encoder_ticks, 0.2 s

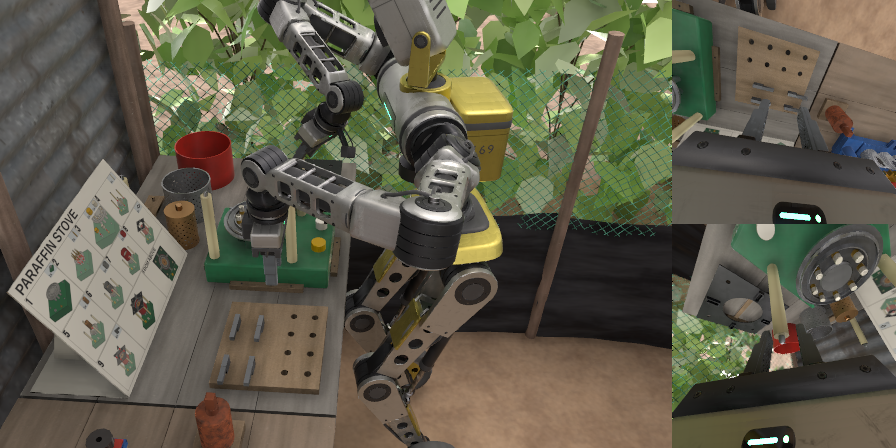R joints 119 10 -102 135 -81 97 -14, 280 -93 228, 38 -38 -84, 72 70 1, 34. L joints 127 67 -121 119 -76 87 -142, 367 290 226, 0 -1 -100, 17 99 -1, 40. Torso joints 397. Base. Camera 363 1114 947, -10 -79 -60, -99 13 0
3407,2162,888,3587,1121,3156,1885,34,3496,2816,672,3405,1183,3037,432,40,397,0,0,2048

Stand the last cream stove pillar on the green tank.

3435,2182,935,3552,1153,3174,1796,34,3495,2815,672,3405,1183,3036,432,40,397,0,0,2048
